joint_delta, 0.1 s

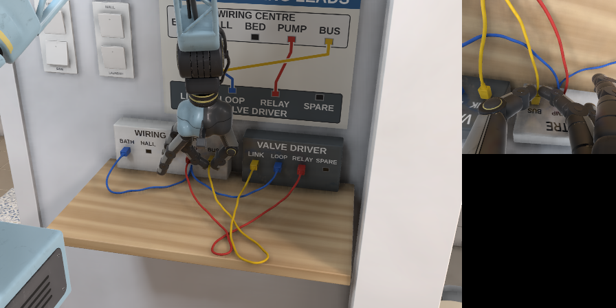R joints 21 51 18 100 -30 15 -82, 815 -87 68, 31 4 -95, -14 99 0, 1, tips 0 -16 176, 30 99 175, 0 8 178, -30 99 175. Torso joints 575. Camera -244 -392 626, 87 21 -44, 24 -97 1

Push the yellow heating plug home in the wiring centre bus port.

R500499500504500499500499t500512495i500498501m500483492r500496501
